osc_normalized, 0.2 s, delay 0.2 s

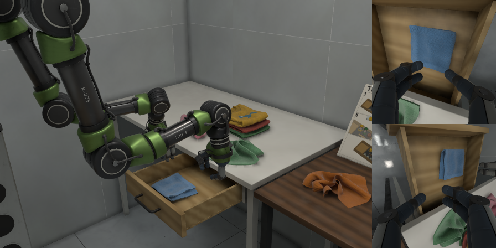R 507 -206 851, 9 52 -85, 0 85 53, 28, tips 0 -23 146, 12 22 147, -12 22 147. L 506 54 809, 8 -26 -96, 0 97 -26, 38, tips 0 28 145, 12 -27 146, -12 -27 146. Base. Camera -199 -1039 1479, 55 74 -38, 79 -61 -5

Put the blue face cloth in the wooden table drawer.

[0.000, 0.000, 0.000, 0.000, 0.000, 0.000, 0.56, 0.000, 0.000, 0.000, 0.000, 0.000, 0.000, 0.000, 0.000, 0.000, 0.001, -0.075, -0.109, -0.022, -0.011, -0.001, 0.58, 0.000, 0.027, 0.019, 0.000, -0.022, 0.013, 0.000, -0.019, 0.015, 0.000, 0.000, 0.000]
